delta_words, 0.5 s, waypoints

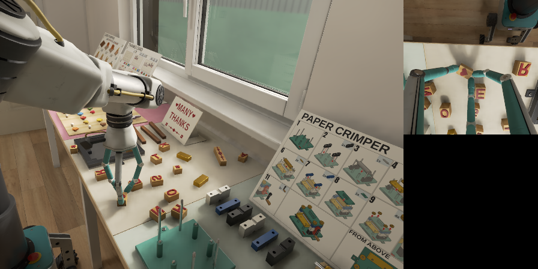R -174 469 565, -1 100 0, -15 0 99, 26, tips 0 -38 200, 8 6 200, -8 6 200. Base. Camera 495, 4 44 90, 100 -9 0

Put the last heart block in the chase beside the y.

R right 0 close 19t500513498i495492498m505492497 B500500500
